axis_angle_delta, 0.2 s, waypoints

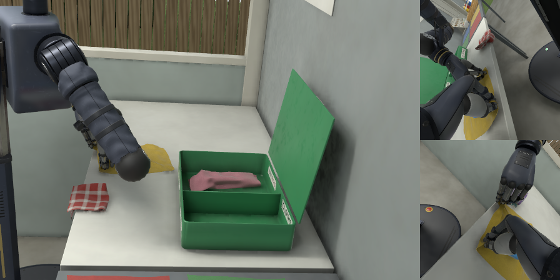R 247 -33 18, -2 -12 -99, 23 97 -12, 0, tips 14 42 125, 22 50 126, 4 47 125, -13 47 122, -28 49 109. L 249 106 40, 34 -5 -94, 15 99 0, 0, tips 17 -38 125, 20 -51 126, 4 -47 124, -13 -47 121, -28 -49 109. Base. Camera -294 -1586 832, 49 78 -39, 86 -50 8

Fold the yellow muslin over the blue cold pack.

right position: 0.1 0.2 0.0; thumb: 0.2 1.4 -0.4; index: -0.2 -0.8 -0.3; middle: 0.0 -0.2 -0.2; ring: 0.0 0.0 0.0; little: 0.0 0.0 0.0
left thumb: 0.1 -2.3 -1.0; index: -0.1 1.4 -0.5; middle: 0.0 0.3 -0.2; ring: 0.0 0.0 0.0; little: 0.0 0.0 0.0
base: 0.0 0.0 0.0
